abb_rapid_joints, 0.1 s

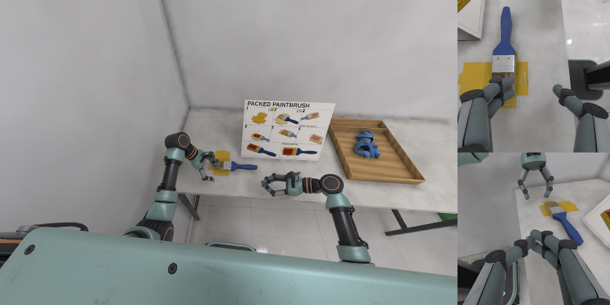R joints -9 19 106 79 -80 12, 402 -118 96, 15 87 -47, 99 -16 0, 0, tips 0 -6 145, 12 2 146, -12 2 146. L joints 10 0 98 32 -106 8, 460 119 60, -1 -52 -86, -100 3 -1, 61, tips 0 40 145, 12 -38 147, -12 -39 147. Torso joints 753. Base. Camera 118 14 705, 58 6 -81, 10 -99 1
T_ROB_R: MoveAbsJ [-8.5,19.3,105.6,79.2,-80.2,12.5], vmax, fine, tool0;
T_ROB_R: g_MoveTo 0.0;
T_ROB_R: Set_thumb [0.0,-5.9,144.6];
T_ROB_R: Set_index [11.5,2.5,146.3];
T_ROB_R: Set_middle [-11.5,2.5,146.3];
T_ROB_L: MoveAbsJ [10.1,-0.4,97.8,31.9,-106.1,7.7], vmax, fine, tool0;
T_ROB_L: g_MoveTo 61.4;
T_ROB_L: Set_thumb [0.0,39.9,145.4];
T_ROB_L: Set_index [11.5,-38.5,146.5];
T_ROB_L: Set_middle [-11.5,-38.9,146.9];
Set_torso [752.9];
Set_base [0.0,0.0,0.0];

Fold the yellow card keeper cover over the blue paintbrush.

T_ROB_R: MoveAbsJ [-8.8,19.1,106.2,78.8,-80.2,12.8], vmax, fine, tool0;
T_ROB_R: Set_thumb [0.0,-5.8,144.1];
T_ROB_R: Set_index [11.5,1.6,145.9];
T_ROB_R: Set_middle [-11.5,1.6,145.9];
T_ROB_L: MoveAbsJ [9.9,0.0,98.3,32.4,-106.1,7.8], vmax, fine, tool0;
T_ROB_L: Set_thumb [0.0,40.7,146.1];
T_ROB_L: Set_index [11.5,-38.0,146.6];
T_ROB_L: Set_middle [-11.5,-38.5,146.9];
Set_base [1.9,-1.8,0.0];
